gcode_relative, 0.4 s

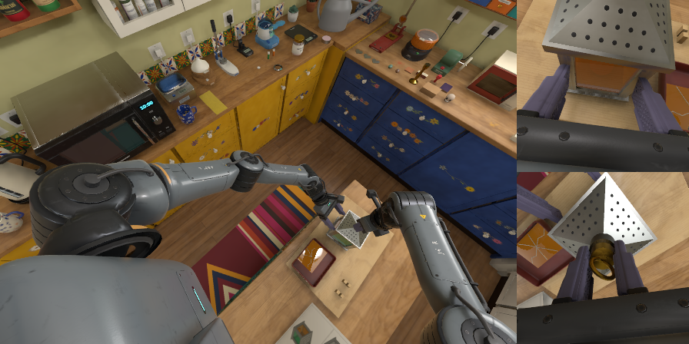R 589 -74 201, 0 0 -100, 95 -31 0, 27. L 574 -8 103, 19 -77 -61, -97 -24 0, 74. Base. Camera 195 50 958, 25 35 -90, 81 -58 0

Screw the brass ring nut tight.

T1 G91 G1 X0.0 Y0.0 Z0.0 A-0.1 B0.0 C-46.8 S0.0
